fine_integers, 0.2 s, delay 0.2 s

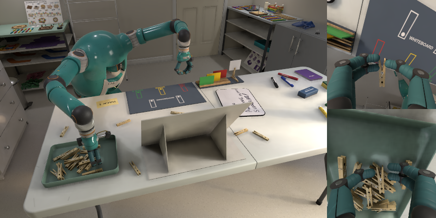R 600 -552 759, 0 0 -100, 87 -49 0, 24, tips 0 -21 129, 12 20 130, -12 20 130. L 574 179 858, 1 0 -100, -34 -94 -1, 9, tips 0 15 130, 12 -11 130, -12 -11 130. Base. Camera 1231 -879 1451, -51 65 -57, 80 60 -3
60036,-55239,75903,-27097,-15894,-12,2394,0,-2129,12926,1152,1974,13012,-1151,1975,13012,57396,17928,85822,-30874,5447,-191,926,0,1517,12959,1152,-1128,13033,-1152,-1110,13017,0,0,0

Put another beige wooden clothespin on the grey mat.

60039,-55240,75303,-27098,-15904,-25,2417,0,-2143,12994,1151,1999,13024,-1151,2000,13024,57391,17930,85828,-30873,5447,-190,0,0,1071,12798,1152,-565,12741,-1152,-689,12840,-3,3,1
